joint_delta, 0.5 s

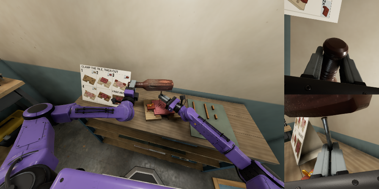R joints 32 44 129 100 -24 -13 82, 592 -56 148, 60 80 2, 80 -60 1, 7. L joints 76 50 86 129 -46 95 157, 567 128 256, 100 -1 0, 0 0 100, 34. Torso joints 794. Base. Camera 129 14 649, 67 9 -73, 14 -99 0

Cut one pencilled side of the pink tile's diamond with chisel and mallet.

R503496498495499500502493 L508500496500515497485490 B500500500
